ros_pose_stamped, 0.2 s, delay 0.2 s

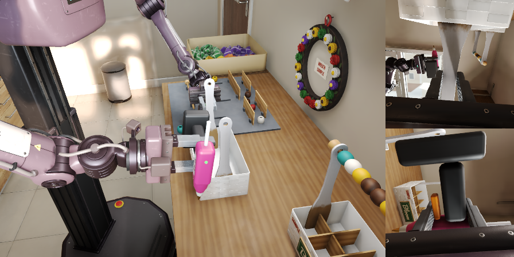R 485 -248 291, 91 38 -15, 14 4 99, 50. L 426 118 176, 34 -94 1, 94 34 0, 24. Base. Camera 569 -671 656, -20 79 -57, 98 22 -5
right_pose: {position: {x: 0.4852, y: -0.2476, z: 0.2911}, orientation: {x: 0.425, y: 0.626, z: 0.546, w: 0.359}}
right_gripper: {position: 0.0499}
left_pose: {position: {x: 0.4263, y: 0.1182, z: 0.1762}, orientation: {x: 0.406, y: 0.576, z: -0.406, w: 0.581}}
left_gripper: {position: 0.0242}
base: {forward: 0.0000, left: 0.0000, turn_left: 0.000}

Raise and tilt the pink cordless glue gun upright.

right_pose: {position: {x: 0.4851, y: -0.2476, z: 0.2916}, orientation: {x: 0.426, y: 0.626, z: 0.546, w: 0.359}}
right_gripper: {position: 0.0477}
left_pose: {position: {x: 0.4230, y: 0.1257, z: 0.1756}, orientation: {x: 0.406, y: 0.576, z: -0.407, w: 0.582}}
left_gripper: {position: 0.0000}
